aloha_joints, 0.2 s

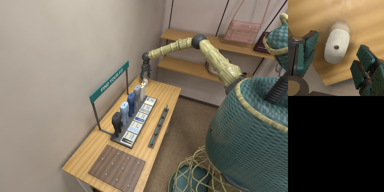R joints 113 58 36 74 -67 -61 -132, 782 -659 75, 1 0 -100, 69 72 0, 68. Torso joints 720. Camera 413 579 963, 21 -71 -67, -95 -32 4
[1.965, 1.015, 0.622, 1.287, -1.164, -1.064, -2.305, 0.60, 0.720]

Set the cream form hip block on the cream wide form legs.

[1.953, 1.011, 0.620, 1.283, -1.161, -1.052, -2.306, 0.60, 0.720]
